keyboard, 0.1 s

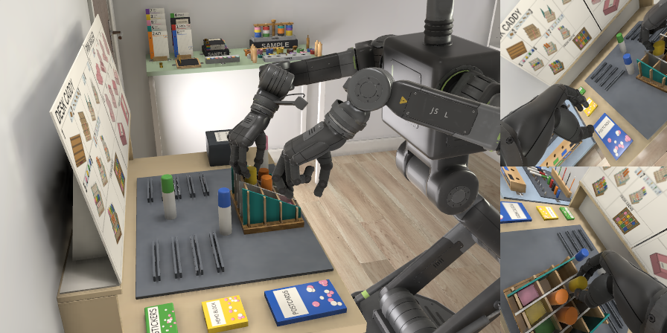R -11 536 1086, 1 100 0, -75 0 -66, 20, tips 14 27 124, 24 63 126, 6 62 125, -10 43 56, -22 41 51. L 89 437 799, 0 100 0, 100 0 -6, 36, tips 15 -21 125, 24 -72 125, 7 -72 126, -10 -40 66, -22 -39 59. Base. Camera 676, -1 44 90, 100 2 0

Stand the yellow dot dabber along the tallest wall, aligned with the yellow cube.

R> x1 thumb -1 -7 1 index 1 4 1 middle 0 3 1
